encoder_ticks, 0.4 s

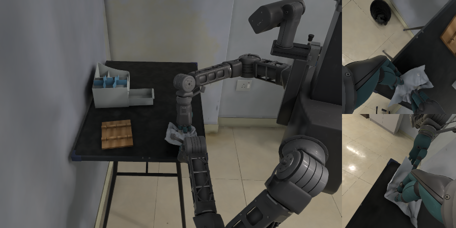R joints 69 44 -75 100 94 -81 -51, 473 -144 816, 1 -27 -96, -26 93 -27, 0, tips 14 41 126, 24 48 125, 6 50 127, -10 40 61. L joints 28 31 -49 122 45 -72 161, 451 -35 826, 27 -93 -26, -13 -30 94, 0, tips 18 -46 125, 22 -57 128, 5 -39 121, -13 -47 122. Torso joints 235. Base. Camera 175 897 1737, 27 -74 -61, -94 -35 2
2832,2544,1193,3184,3116,1122,1465,0,14,41,126,24,48,125,6,50,127,-10,40,61,2367,2402,1492,3435,2557,1225,3882,0,18,-46,125,22,-57,128,5,-39,121,-13,-47,122,235,0,0,2048

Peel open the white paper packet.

2795,2576,1237,3152,3199,1143,1373,0,22,88,96,15,26,113,3,26,110,-10,41,57,2366,2402,1492,3435,2557,1225,3882,0,22,-91,95,18,-21,109,6,-34,118,-13,-47,122,235,0,0,2048
